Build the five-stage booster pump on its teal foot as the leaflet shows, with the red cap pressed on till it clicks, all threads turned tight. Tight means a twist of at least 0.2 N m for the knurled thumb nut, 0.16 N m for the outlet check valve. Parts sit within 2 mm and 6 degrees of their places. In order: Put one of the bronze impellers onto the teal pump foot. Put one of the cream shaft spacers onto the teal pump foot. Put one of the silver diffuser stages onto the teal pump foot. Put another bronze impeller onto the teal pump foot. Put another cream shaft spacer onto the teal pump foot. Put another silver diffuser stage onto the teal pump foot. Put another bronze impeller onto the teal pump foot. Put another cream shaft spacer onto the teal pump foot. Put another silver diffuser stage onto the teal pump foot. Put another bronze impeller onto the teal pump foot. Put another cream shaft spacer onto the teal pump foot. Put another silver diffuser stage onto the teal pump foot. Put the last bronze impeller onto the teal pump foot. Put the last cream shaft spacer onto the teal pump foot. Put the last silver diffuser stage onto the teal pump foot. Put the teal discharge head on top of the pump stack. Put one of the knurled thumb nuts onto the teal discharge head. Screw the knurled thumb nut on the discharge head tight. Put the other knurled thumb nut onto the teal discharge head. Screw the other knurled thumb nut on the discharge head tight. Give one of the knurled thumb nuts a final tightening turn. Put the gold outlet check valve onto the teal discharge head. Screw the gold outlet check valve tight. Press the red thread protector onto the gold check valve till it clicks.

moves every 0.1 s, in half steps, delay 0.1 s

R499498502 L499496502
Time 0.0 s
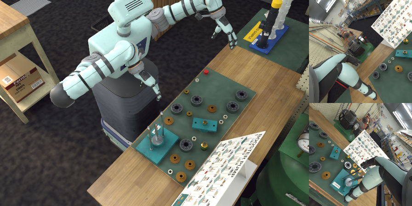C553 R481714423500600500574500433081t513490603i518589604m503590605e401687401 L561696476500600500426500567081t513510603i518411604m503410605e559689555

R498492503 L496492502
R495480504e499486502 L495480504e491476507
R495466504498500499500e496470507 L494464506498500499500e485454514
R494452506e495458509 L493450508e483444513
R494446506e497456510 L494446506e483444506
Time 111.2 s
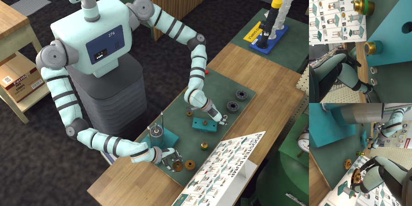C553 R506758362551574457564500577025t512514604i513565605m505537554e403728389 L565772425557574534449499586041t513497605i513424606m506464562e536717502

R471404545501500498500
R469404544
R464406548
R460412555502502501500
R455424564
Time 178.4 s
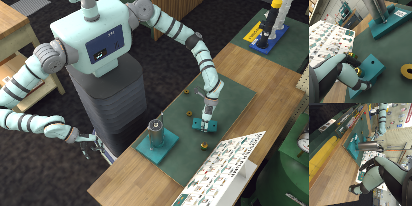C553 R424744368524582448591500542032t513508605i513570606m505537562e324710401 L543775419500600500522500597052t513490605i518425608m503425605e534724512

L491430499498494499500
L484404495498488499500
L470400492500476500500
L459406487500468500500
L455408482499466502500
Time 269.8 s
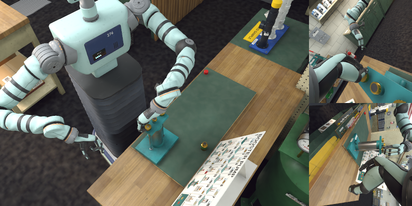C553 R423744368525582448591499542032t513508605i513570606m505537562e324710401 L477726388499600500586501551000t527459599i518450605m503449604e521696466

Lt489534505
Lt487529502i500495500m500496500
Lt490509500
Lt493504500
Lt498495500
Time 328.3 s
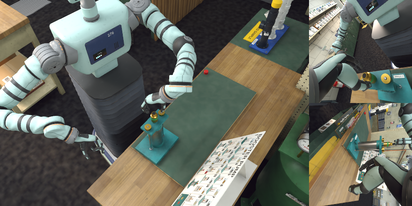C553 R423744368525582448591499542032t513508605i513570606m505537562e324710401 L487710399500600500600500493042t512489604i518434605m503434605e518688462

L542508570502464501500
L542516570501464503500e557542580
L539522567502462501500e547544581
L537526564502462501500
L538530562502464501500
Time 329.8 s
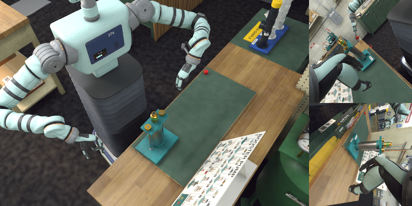C553 R424744368525582448591499542032t513508605i513570606m505537562e324710401 L518732448499600500557501582042t512489604i517434605m503434605e541712535

L535536558500462500500e470510582
L537536559500462500500e466506580
L536534561501464498500e464502576
L536536561503464499500e461502570
L536536561502464501500e457504565
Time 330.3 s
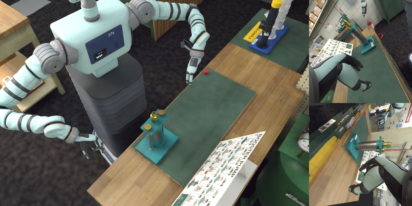C553 R424744368525582448591499542032t513508605i513570606m505537562e324710401 L528743465500600500525500597042t512489604i517434605m503434605e532713558

L534536560501464498500e454508561
L534536560501464498500e451510555
L536534561501462498500e450512549
L536534561501462498500e448514544
L535536558500464500500e450518538
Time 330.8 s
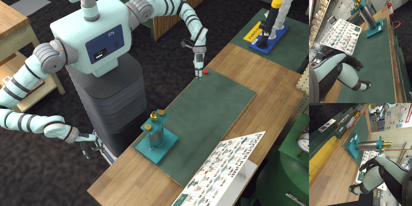C553 R424744368524582448591499542032t513508605i513570606m505537562e324710401 L538753481500600500490500599042t512489604i517434605m503434605e519716574

L535536558500464500500e449518530
L536536561501462498500e450520526
L534534560501462498500e450522521
L535536558502462501500e454524515
L536534556500464500500
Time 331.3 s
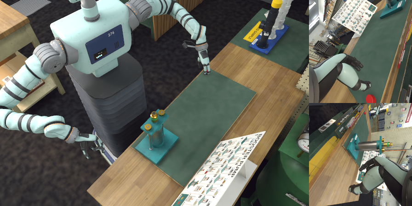C553 R424744368524582448591499542032t513508605i513570606m505537562e324710401 L548763497500600500456500590042t512489604i517434605m503434605e505720583

L530530548501470498500
L521522536501476498500
L511512521
L503502507500496500500
L500498500
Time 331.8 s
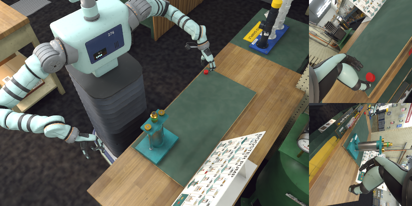C553 R424744368524582448591500542032t513508605i513570606m505537562e324710401 L555770509500600500436500577042t512489604i517434605m503434605e497724585

hold
hold
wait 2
L499498497
L500498496
hold
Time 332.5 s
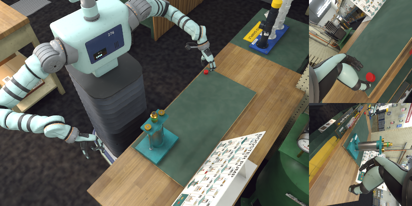C553 R424744368524582448591500542032t513508605i513570606m505537562e324710401 L556770508500600500436500576042t512489604i517434605m503434605e497725585

hold
hold
L497514501t501499500m500501500
L495530501t501490499i500506499m500504499
L496532502t500498500i500502500m500502500
L497528501t500492499i500505499m500504499
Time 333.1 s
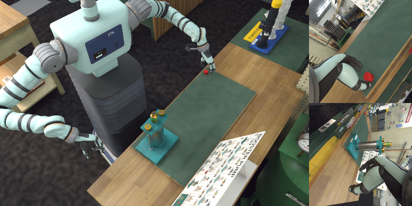C553 R424744368524582448591500542032t513508605i513570606m505537562e324710401 L555773508500600500436500576041t513488604i517434605m503434605e496727584

L500516500t500502500i500499500m500499500
Lm500499500
Li500498501
Lt500502501
L497498501
hold
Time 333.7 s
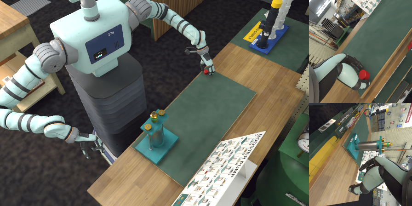C553 R424744368524582448591500542032t513508605i513570606m505537562e324710401 L555778508500600500436500577037t513485604i517436605m503436605e495729583

Lt500497500i500503500m500502500
Lt500494500i500505500m500505500
Li500505500
Lt500495500i500505500m500505500
Lt500495500i500505500m500504500
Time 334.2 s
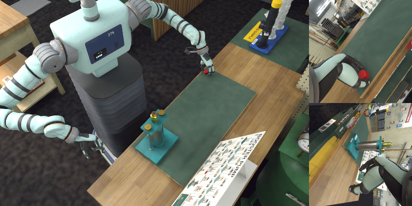C553 R424744368524582448591500542032t513508605i513570606m505537562e324710401 L555778508500600500436500576030t513482605i517439605m503439605e495729583

Lt500495500i500505500m500504500
Lt500495500i500505500m500505500
Lt500500499i500501500m500505500
Lt500496499i500502499m501500500
Lt500491498i500505498m500500499
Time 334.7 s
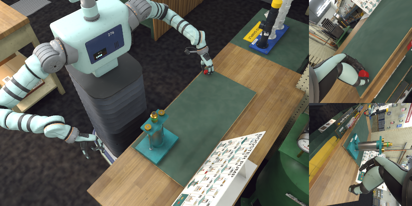C553 R424744368524582448591500542032t513508605i513570606m505537562e324710401 L555778508500600500436500576020t513478605i518445606m503445606e495729583

Lt501489498m500500499
Lt501491498m500502499
L500494500i500505499m500503499
L500478500
L498460496
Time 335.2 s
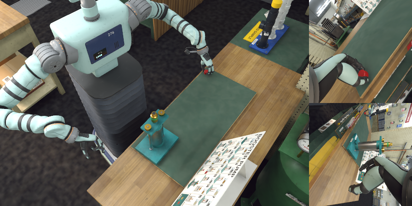C553 R424744368524582448591500542032t513508605i513570606m505537562e324710401 L555778508500600500436500576018t513476605i518445605m503444605e495729583

L487444476501502498500
L473434451e531490491
L464434435500504500500e542496481
L459438424499506502500t501491498i499506499m500504499e552498468
L457442421499506502500t501490497i499507498e560494461
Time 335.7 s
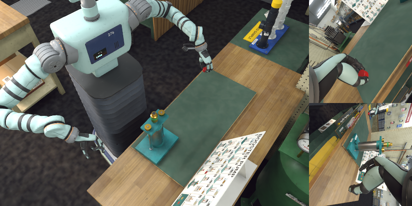C553 R424744368524582448591500542032t513508605i513570606m505537562e324710401 L550764499501600500437500578018t513476604i518446605m503444605e502725582

L458442419500506500500e569492450
L458442422500508500500e573492441
L457440421499508502500e574488430
L457440421499506502500e573484420
L458442422499506502500e570480409
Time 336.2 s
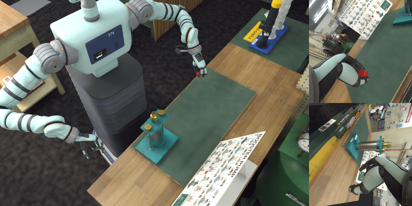C553 R424744368524582448591500542032t513508605i513570606m505537562e324710401 L538748477501600501442500581018t513476604i518446605m503444605e520723567

L458442422499506502500e566478402
L457440421499506502500e559476393
L455440420499506502500e549474387
L455440420499508502500e541470385
L457440421e533464387
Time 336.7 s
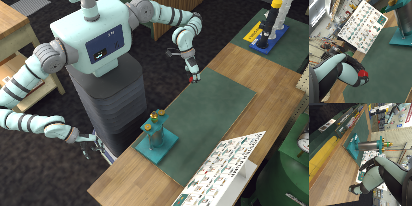C553 R424744368524582448591500542032t513508605i513570606m505537562e324710401 L527733454500600501446499584018t513476604i518446605m503444605e538717539

L456442422497506501500e519462386
L456440422497508501500e510458390
L457440423499506502500e501456393
L457440423500506500500e492456395
L456442422498506499500
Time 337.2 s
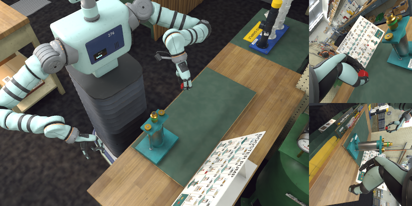C553 R424744368524582448591500542032t513508605i513570606m505537562e324710401 L515718432500600501451499587018t513476604i518446605m503444605e542705508

L451450422497506501500
L443458424497508501500e465470410
L431474429497508501500e454484412
L425490434497506501500e449492418
L428500441497506501500e449500430
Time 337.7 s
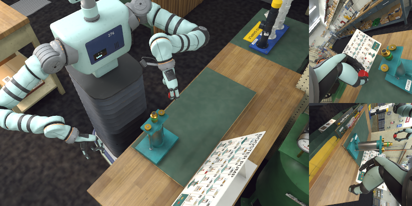C553 R424744368524582448591500542032t513508605i513570606m505537562e324710401 L500707410500600502456499590018t513476604i518446605m503444605e535694481

L436508448t500490497m501504498e450508443
L453510458
L471510471
L488506486
hold
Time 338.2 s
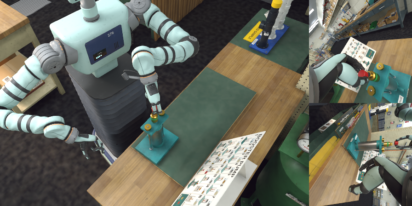C553 R424744368524582448591499542032t513508605i513570606m505537562e324710401 L485709397500600501458499591018t513476604i518446605m504444605e523694467

hold
hold
hold
hold
hold
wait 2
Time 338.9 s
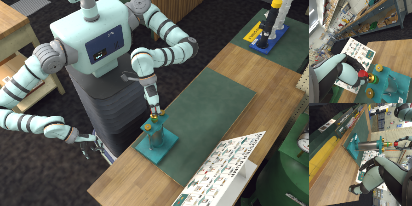C553 R424744368524582448591499542032t513508605i513570606m505537562e324710401 L484709396500600500458500591018t513476604i518446605m504444605e522694467

L501496505
hold
L501498505
L500498504
hold
L500498504499502502500
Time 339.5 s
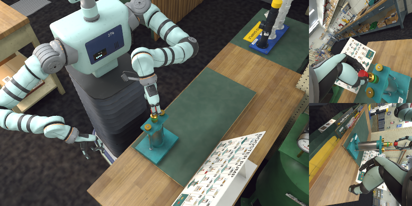C553 R424744368524582448591499542032t513508605i513570606m505537562e324710401 L484709396500600500458500591018t513476604i518446605m504444605e523694467

L500502504496502502500
L501506503492500505500
L501508503
L501510503496500502500t502490497
L498512503
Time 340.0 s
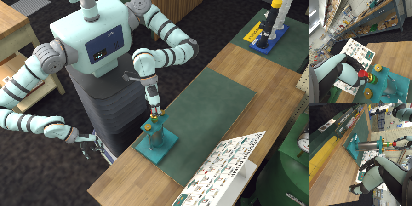C553 R424744368524582448591499542032t513508605i513570606m505537562e324710401 L484711396497600497459502591018t513476604i518446605m504444605e523698469

L498510503
hold
hold
hold
Lt501484496i500510497m500506498
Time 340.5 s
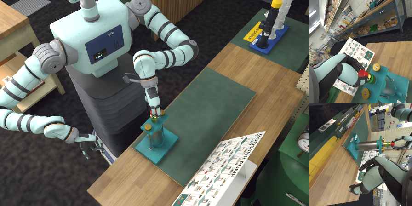C553 R424744368524582448591499542032t513508605i513570606m505537562e324710401 L484713396497600496459502591018t513476604i518446605m504445604e523700469

L501498503t502479493i499514495m500508497
L501504503t502479492
L500508504t502479492i499514495
L500510504m501508497
L501512503m501509497
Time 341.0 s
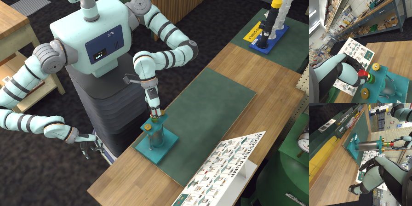C553 R424744368524582448591499542032t513508605i513570606m505537562e324710401 L484714396497600496459502591016t514474604i517447605m503445604e523701469

hold
hold
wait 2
L501500503t500480493
L501494503
L501494503
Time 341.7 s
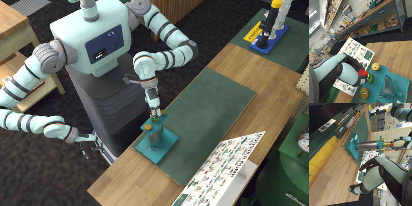C553 R424744368524582448591499542032t513508605i513570606m505537562e324710401 L484715396497600496459503591015t515474604i518447605m503445604e523701470

hold
hold
hold
hold
L500494504t499478492m500508497e497506498
hold
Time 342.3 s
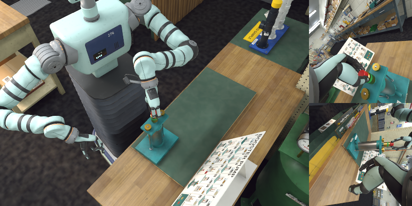C553 R424744368524582448591499542032t513508605i513570606m505537562e324710401 L484714396497600496459502591016t514475604i518448605m503445605e523701469

hold
L501494505
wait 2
Lt499484495i500510497m501506498
L502496504t500494498i500504499m500502499
Lt500501500i500499500m500499500
L500498504t500501500i499499500m500499500
L501508505503502499500t500501500i499498500m500498500
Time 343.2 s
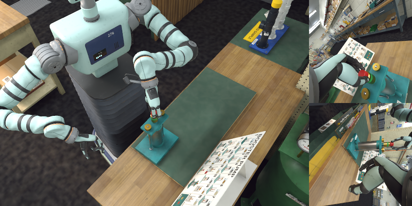C553 R424744368524582448591499542032t513508605i513570606m505537562e324710401 L484714396497600496459502591018t514476604i518446605m503444605e523701469

L504520505505502496500t500502500i500498500m500498500
L504526505505500496500t499506500i500495500m500494500
L503524507505500496500t499513499i500489499m500489500
L504514505t498512499i500489499m500490500
L501502503t499506500i500492499m501495500
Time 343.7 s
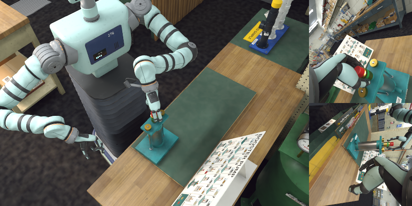C553 R424744368524582448591499542032t513508605i513570606m505537562e324710401 L485720397500600500460500592037t513485604i518436605m503435605e523703470

Lt500501500i500499500m501500500
hold
Lt500499500m500501500
hold
Lt500497500i500502500m500502500
L502496504500498500500t500495500i500505500m500505500
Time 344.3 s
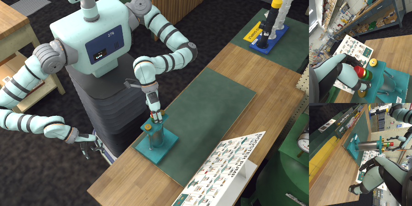C553 R424744368524582448591499542032t513508605i513570606m505537562e324710401 L485720397500600500460500592043t513489604i518433605m504433605e522704470

hold
Lt500496500i500504500m500505500
Lt500496500i500504500m500505500
Li500504500m500505500
Lt500497500i500504500m500505500
